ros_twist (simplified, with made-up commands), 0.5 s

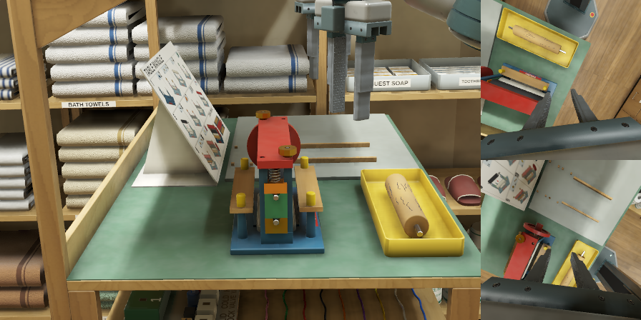R 605 -150 256, 2 0 -100, -93 -37 -2, 50. L 580 160 255, 1 0 -100, -57 82 0, 51. Base. Camera 639 1187 504, 11 -95 -31, -99 -10 -4

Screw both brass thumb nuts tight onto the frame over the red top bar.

right_twist: {linear: {x: -0.016, y: -0.005, z: 0.002}, angular: {x: 0.00, y: 0.00, z: 0.00}}
right_gripper: {position: 0.050}
left_twist: {linear: {x: -0.012, y: 0.003, z: 0.003}, angular: {x: 0.00, y: 0.00, z: 0.00}}
left_gripper: {position: 0.051}
cmd_vel: {linear: {x: 0.000, y: 0.000}, angular: {z: 0.000}}
